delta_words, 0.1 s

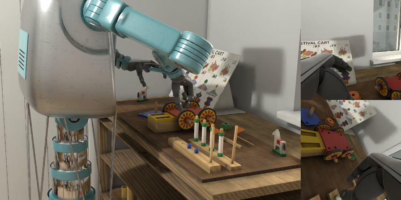R 121 401 1611, 7 100 -5, 64 -1 77, 10, tips 15 29 124, 15 65 125, 7 43 74. L 23 384 2020, 52 65 -56, -85 34 -40, 89, tips 15 5 124, 21 -98 125, 4 -99 125. Base. Camera 1307, 0 23 97, 100 -2 0

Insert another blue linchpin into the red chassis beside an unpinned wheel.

R right 6 down 22 near 51 ccw 5 tipleft 1t500500500i500499500m500500500 L right 0 tipaway 0 close 1t500500500i500499500m500499500 B500500500
